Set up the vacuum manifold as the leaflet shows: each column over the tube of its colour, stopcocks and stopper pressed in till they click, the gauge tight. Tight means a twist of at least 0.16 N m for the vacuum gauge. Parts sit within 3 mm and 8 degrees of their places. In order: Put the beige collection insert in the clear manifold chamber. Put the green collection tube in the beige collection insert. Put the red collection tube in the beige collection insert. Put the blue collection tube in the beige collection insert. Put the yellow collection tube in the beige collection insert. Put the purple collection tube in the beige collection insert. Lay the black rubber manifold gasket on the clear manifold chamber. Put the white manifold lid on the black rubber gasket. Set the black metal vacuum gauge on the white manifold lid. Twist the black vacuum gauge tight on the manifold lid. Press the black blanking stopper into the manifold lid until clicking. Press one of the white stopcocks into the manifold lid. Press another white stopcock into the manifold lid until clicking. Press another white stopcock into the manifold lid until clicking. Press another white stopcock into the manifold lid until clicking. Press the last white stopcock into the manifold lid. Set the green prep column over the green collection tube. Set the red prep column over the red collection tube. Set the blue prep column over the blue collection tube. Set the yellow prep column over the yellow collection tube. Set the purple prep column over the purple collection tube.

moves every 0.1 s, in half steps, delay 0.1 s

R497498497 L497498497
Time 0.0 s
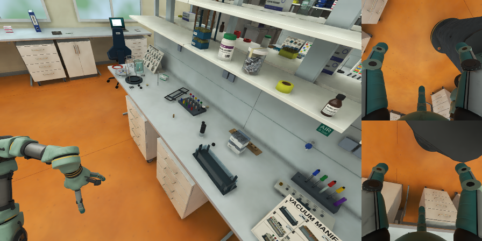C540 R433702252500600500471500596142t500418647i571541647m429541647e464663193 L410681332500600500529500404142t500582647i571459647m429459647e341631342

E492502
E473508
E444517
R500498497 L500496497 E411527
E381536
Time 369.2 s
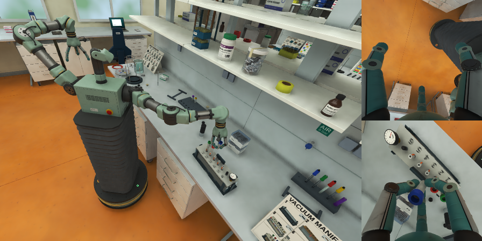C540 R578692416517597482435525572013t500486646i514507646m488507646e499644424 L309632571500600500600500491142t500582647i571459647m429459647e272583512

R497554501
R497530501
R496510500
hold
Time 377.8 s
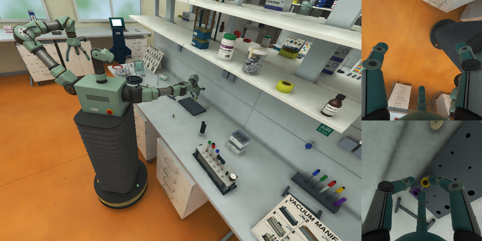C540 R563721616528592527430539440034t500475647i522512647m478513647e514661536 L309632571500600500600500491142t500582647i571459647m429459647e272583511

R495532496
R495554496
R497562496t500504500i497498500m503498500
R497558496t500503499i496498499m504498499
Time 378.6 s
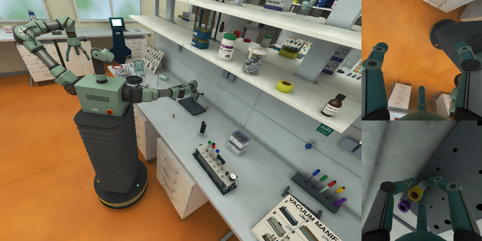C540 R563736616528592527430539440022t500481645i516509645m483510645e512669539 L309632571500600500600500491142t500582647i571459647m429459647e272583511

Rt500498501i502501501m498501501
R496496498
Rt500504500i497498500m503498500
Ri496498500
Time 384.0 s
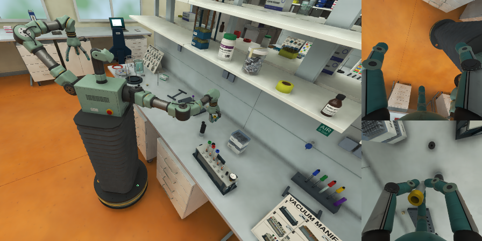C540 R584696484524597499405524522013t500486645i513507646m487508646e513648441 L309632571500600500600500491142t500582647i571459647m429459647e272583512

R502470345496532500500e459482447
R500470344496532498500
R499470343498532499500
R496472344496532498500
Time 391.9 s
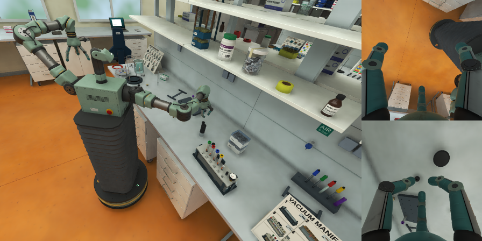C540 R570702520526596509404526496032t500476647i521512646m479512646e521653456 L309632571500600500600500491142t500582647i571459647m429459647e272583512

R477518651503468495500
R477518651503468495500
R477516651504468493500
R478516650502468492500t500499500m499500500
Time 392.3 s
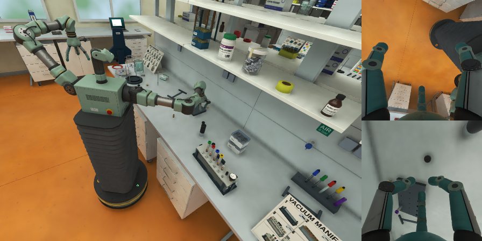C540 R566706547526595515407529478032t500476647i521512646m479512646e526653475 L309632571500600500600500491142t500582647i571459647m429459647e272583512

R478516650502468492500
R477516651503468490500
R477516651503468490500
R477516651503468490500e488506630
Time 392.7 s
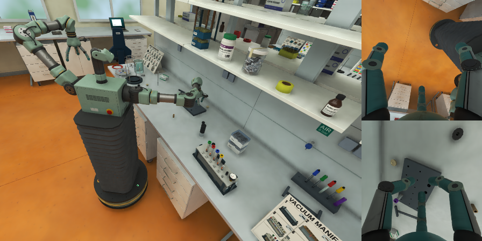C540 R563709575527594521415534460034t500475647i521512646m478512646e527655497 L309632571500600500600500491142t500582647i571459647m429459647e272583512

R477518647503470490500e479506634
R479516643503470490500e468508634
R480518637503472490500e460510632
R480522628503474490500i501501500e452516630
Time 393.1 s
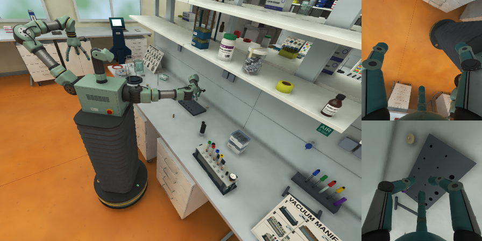C540 R559713601528592527425538446034t500475647i521512646m478512646e522656520 L309632571500600500600500491142t500582647i571459647m429459647e272583511

R480526617503476490500
R485528595503480490500
R489528564502486492500
R494522535
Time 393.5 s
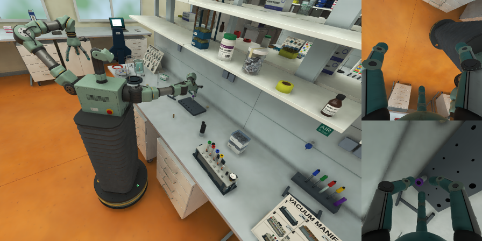C540 R556718622528591532436542436034t500475647i522513646m478512646e514660538 L309632572500600500600500491142t500582647i571459647m429459647e272583511

hold
hold
hold
hold
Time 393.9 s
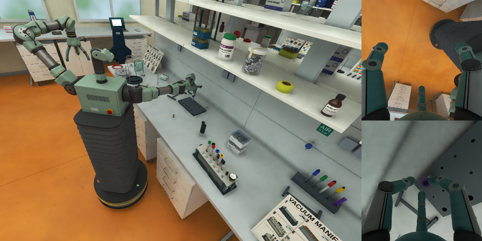C540 R556721625529590532438543435034t500475647i522513646m478512646e512661540 L309632571500600500600500491142t500582647i571459647m429459647e272583511

hold
hold
hold
R495496496
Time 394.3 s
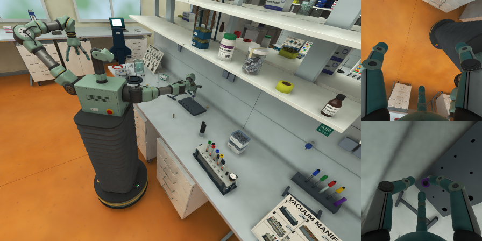C540 R556721625529590532438543435034t500475647i522513646m478512646e512661540 L309632571500600500600500491142t500582647i571459647m429459647e272583511

R495496496500498500500
hold
hold
hold
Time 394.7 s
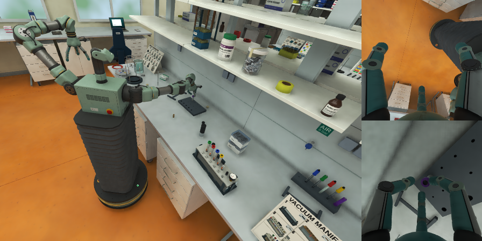C540 R556721625529590533438543435034t500475647i522513646m478512646e512661540 L309632571500600500600500491142t500582647i571459647m429459647e272583511

R497514496
R497532496
R497554496
R497562496t500503500i497498500m503499500
R497560496501500498500t500503499i497498499m504498499
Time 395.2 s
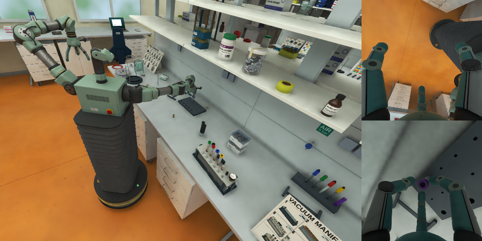C540 R556727625528590533438543434034t500475647i522513646m478512646e511665541 L309632571500600500600500491142t500582647i571459647m429459647e272583511

R497548496t500502500i498499500m502499500
R496530498t500503499i497498499m503498499
R497518496t500506498i493496497m507496497
Rt500501500i499499500m501499500
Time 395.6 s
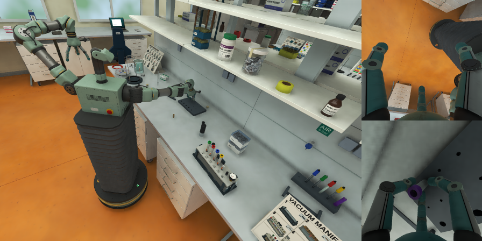C540 R556736625529590533438544435026t500479646i518511646m482510646e510669542 L309632571500600500600500491142t500582647i571459647m429459647e272583511

R497500496t500498501i502501501m498501501
Rm496502502
Rt500503500i499499501m501499501
Rt500504500i493496501m503498501
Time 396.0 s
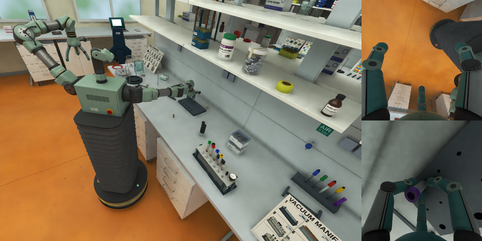C540 R556737625529590533438544435026t500479646i518511646m482510646e509669542 L309632571500600500600500491142t500582647i571459647m429459647e272583511

Rt500504500i497498500m504498500
Rt500504500i496498500m504498500
Rt500504500i496498500m505498500
Rt500501500i499499500m501499500
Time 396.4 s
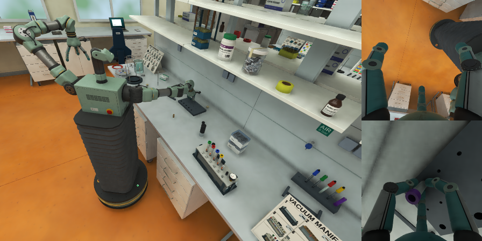C540 R556737625529590533438544435017t500484647i514508647m485508647e509669542 L309632571500600500600500491142t500582647i571459647m429459647e272583511

Rt500503498i494497497m506497497
Rt500507496i490494493m510494493
Rt500509495i488493492m512493492
Rt500508496i489493493m511494493
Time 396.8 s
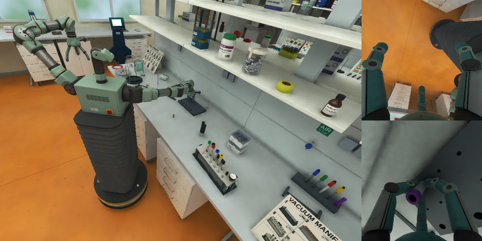C540 R556737625529590533438544435014t500485646i513507646m487507646e509669542 L309632571500600500600500491142t500582647i571459647m429459647e272583511

Ri489494494m511494494
hold
hold
R497480496
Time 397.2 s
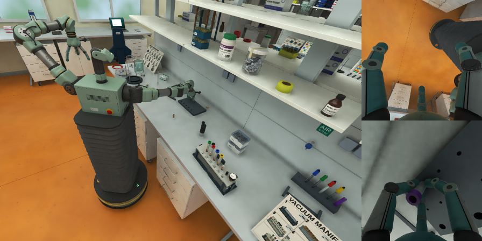C540 R556737625529590533438544435013t500485645i513507646m487507646e509669542 L309632571500600500600500491142t500582647i571459647m429459647e272583511

R497462496
R497434496
R497418496
R497418492500502500500
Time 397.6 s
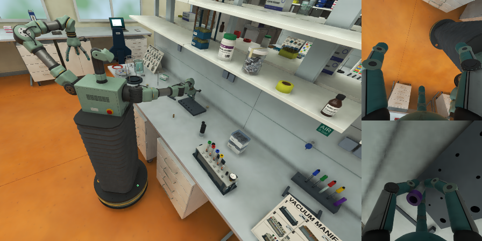C540 R556728625529590533438544435013t500485645i512507646m487507646e512665540 L309632571500600500600500491142t500582647i571459647m429459647e272583511

R502432479499504502500
R509448451498510504500
R520458418499516506500
R527466391498520508500
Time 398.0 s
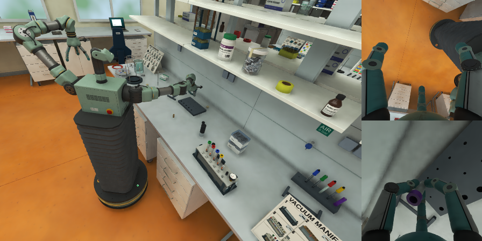C540 R558718618529590531434543438013t500486645i512507646m487507646e517659533 L309632572500600500600500491142t500582647i571459647m429459647e272583511

R531468373498524508500
R535472361497526510500
R535472355497528510500
R535472350497530510500
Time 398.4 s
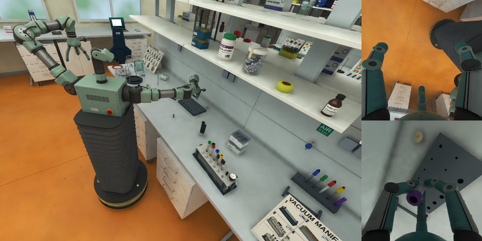C540 R564714594529592526423538448013t500486645i512507646m487507646e525656512 L309631571500600500600500491142t500582647i571459647m429459647e272583511

R534472348498530508500
R535472346498530508500
R535472346498530508500
R533472345498530508500
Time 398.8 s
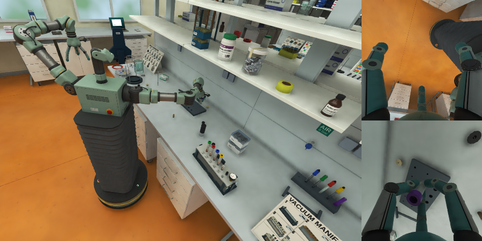C540 R571709567529594520413534463013t500486645i512507646m487507646e528654490 L309632571500600500600500491142t500582647i571459647m429459647e272583512

R532472344496530507500
R529472345496530507500e488500396
R527472344497530505500e484502401
R525474343497532505500e479504405
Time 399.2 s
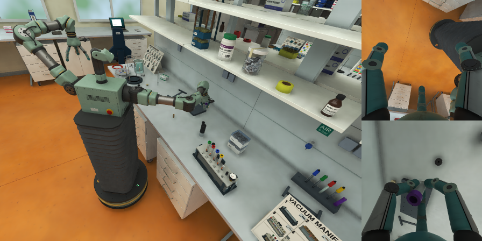C540 R577705540528595513407530480013t500486645i512507646m487507646e526654471 L309632571500600500600500491142t500582647i571459647m429459647e272583512

R524474342496532505500e474498412
R523472344496532505500m512495494
R521472343496530503500
R519472342496532503500
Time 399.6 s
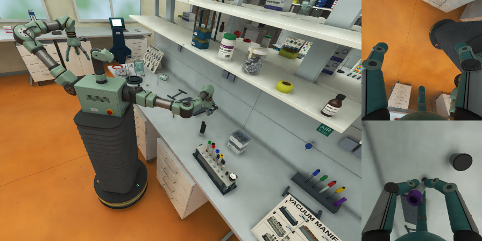C540 R581701512527596506404527497013t500486645i513507646m487508646e521653455 L309632571500600500600500491142t500582647i571459647m429459647e272583512

R517472342496532503500e464490427
R516472343497532501500
R515472342497532501500
R513474342497530501500
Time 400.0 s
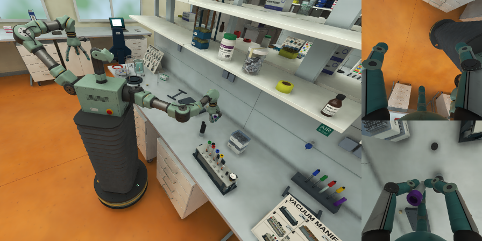C540 R585697484527596500405526516013t500486645i513507646m487508646e514650442 L309631571500600500600500491142t500582647i571459647m429459647e272582512

R510472342497530501500e463482448
R510472342496530498500e466484455
R508474342496532498500e469484463
R507472341496532498500e471480468
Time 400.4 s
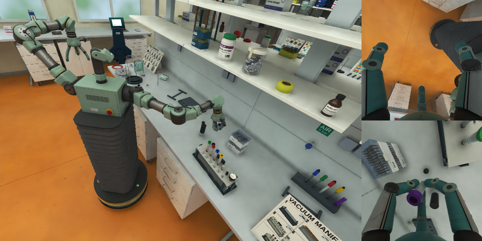C540 R587692456526596493409527533013t500486645i513507646m487508646e508647433 L309631571500600500600500491142t500582647i571459647m429459647e272582512

R504474342496532498500e477484475
R503472343495530497500e484484483
R501474347495530496500
R501476352495530496500
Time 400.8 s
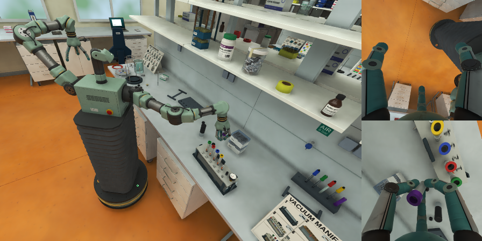C540 R588688429525596487417528549013t500486645i513507646m487508646e504644430 L309631571500600500600500491142t500582647i571459647m429459647e272583512

R501480358495528496500
R502486378497524496500
R503490394497520496500
R502500419497516496500
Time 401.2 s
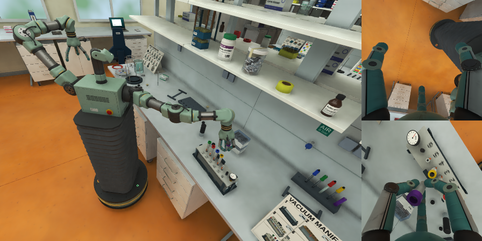C540 R589686406524595482426530561013t500486645i513507646m487508646e507641434 L309631571500600500600500491142t500582647i571459647m429459647e272583512

R500514445496512498500
R500538469
R498564486
R498574495
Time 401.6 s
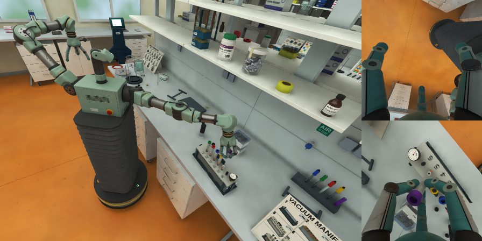C540 R589692398524595479430532564013t500486645i513507646m487508646e511644438 L309632571500600500600500491142t500582647i571459647m429459647e272583512

R496566498
R498544499
R497520501
hold
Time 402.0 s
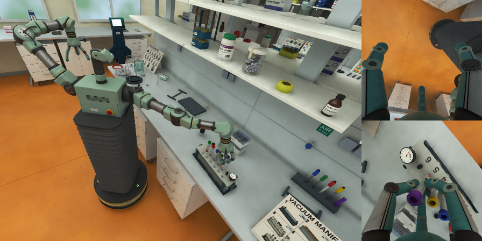C540 R589702398524595479430532564013t500486645i513507646m487508646e509651435 L309631571500600500600500491142t500582647i571459647m429459647e272583512

hold
hold
hold
R497506496503500495500
R497514496506500492500
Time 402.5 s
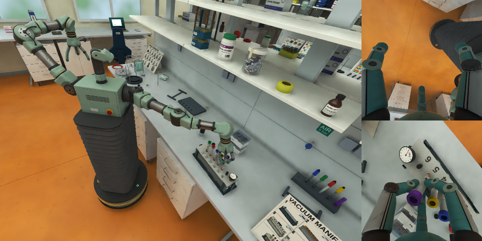C540 R589702398524595479430532564013t500486645i513507646m487508646e509651434 L309632571500600500600500491142t500582647i571459647m429459647e272583512

R497518496506502492500
R498518499
R498520499501500498500
R498524499
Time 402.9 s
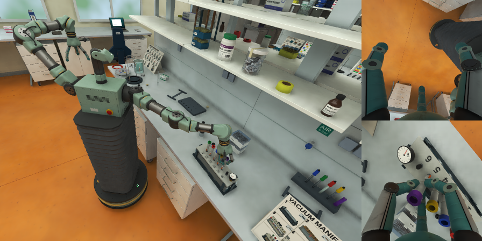C540 R589705398528594482432533565013t500486645i513507646m487508646e506654431 L309631571500600500600500491142t500582647i571459647m429459647e272583512

R497524501
R498518499
hold
R496502498
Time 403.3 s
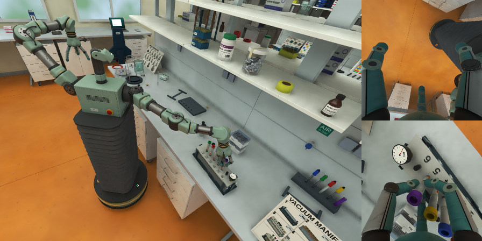C540 R589710398528594482431533565013t500486645i513507646m487508646e506657431 L309631571500600500600500491142t500582647i571459647m429459647e272583512

hold
hold
hold
Rt500505498i491495496m509496496
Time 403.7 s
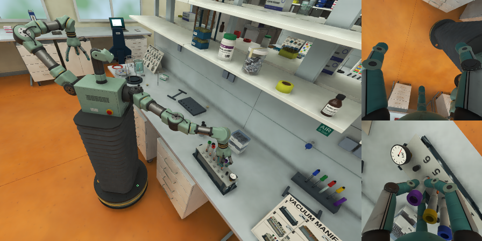C540 R589710398528594482431533565013t500486645i513507646m487508646e506657431 L309632571500600500600500491142t500582647i571459647m429459647e272583512

Rt500502500i497498499m503499499
Rt500499500i501500500m499500500
Rt500498500i502501500m498501500
Rt500497499i503502499m497501499
Rt500496500i503502500m497502500
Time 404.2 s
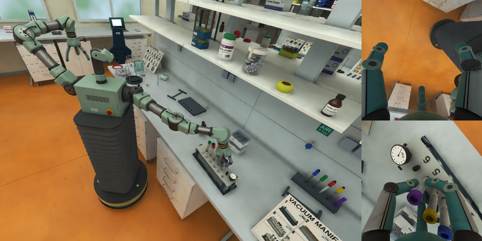C540 R589710398528594482431533565018t500483646i515508646m485509646e506657431 L309632571500600500600500491142t500582647i571459647m429459647e272583512

Rt500495500i505503500m496503500
Rt500495501m496503501
Ri503502501
hold
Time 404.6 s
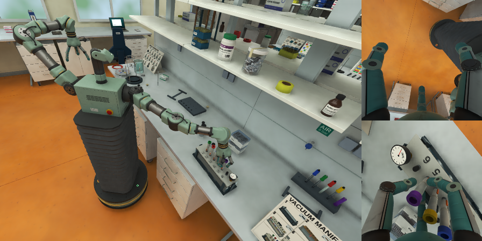C540 R589710398528594482431533565029t500477646i519511646m480512646e506657431 L309631571500600500600500491142t500582647i571459647m429459647e272583512

R497494501t500499500
R497480501i501500500
R498460499
R498434499
R497414501t500497500i502501500m497501500
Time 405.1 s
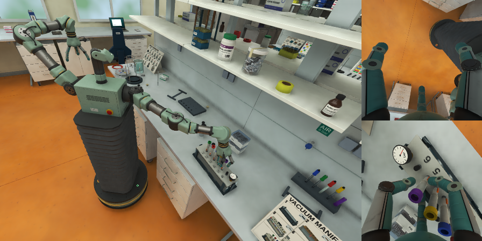C540 R589706397528594482431533565031t500477646i521512647m480512647e506653431 L309631571500600500600500491142t500582647i571459647m429459647e272583512

R492406507502500501500e505448509
R489408514503500504500t500496500i504502500m496502500e504450511
R482418523505500504500t500496500i504503500m496502500e496454503
R481428526504500506500t500496500i504503500m496502500
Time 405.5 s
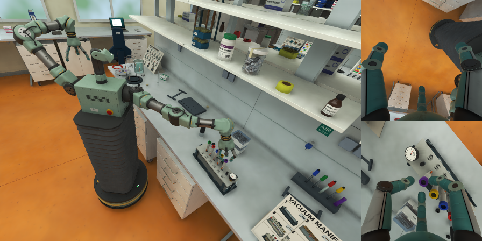C540 R588691399527595483431531565038t500473646i523513647m476513647e507644432 L309631571500600500600500491142t500582647i571459647m429459647e272582512

R477438529504500506500t500495500i505503500m495503500
R476440531506500505500
R476438531506500505500t500494500i506503500m494503500
R477440529506500505500i503502500m497502500
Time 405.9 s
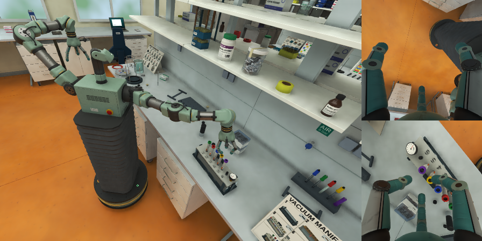C540 R584680404523596485430527566050t500467646i528516647m471516647e504637431 L309631571500600500600500491142t500582647i571459647m429459647e272583512

R477440529505500507500t500493500i506504500m494504500
R477442529505500507500t500496500i503502500m497502500
R479448525504500506500t500494500i505503500m495503500
R482456523505500504500
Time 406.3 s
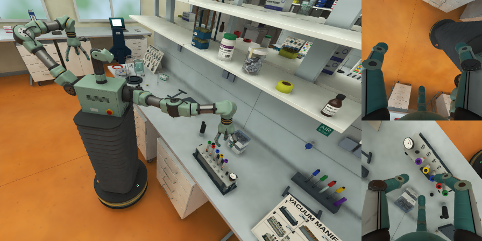C540 R581670410519597488429522567062t500460646i534520647m466520647e503629433 L309631571500600500600500491142t500582647i571459647m429459647e272583512

R489472514
R493486505
hold
hold
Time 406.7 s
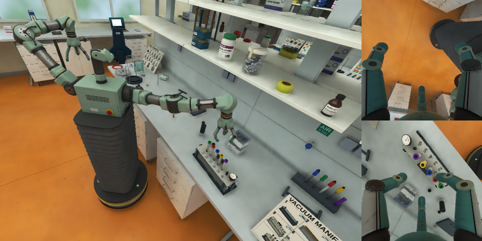C540 R579665412518598489429520567069t500457646i536521647m463521647e503627434 L309632571500600500600500491142t500582647i571459647m429459647e272583512

Ri501500500
hold
hold
hold
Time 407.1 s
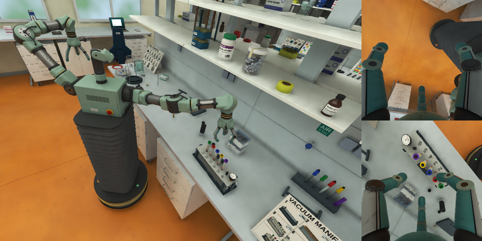C540 R579665412518598490429520567069t500457646i537521647m463521647e503627434 L309631571500600500600500491142t500582647i571459647m429459647e272583512

hold
hold
hold
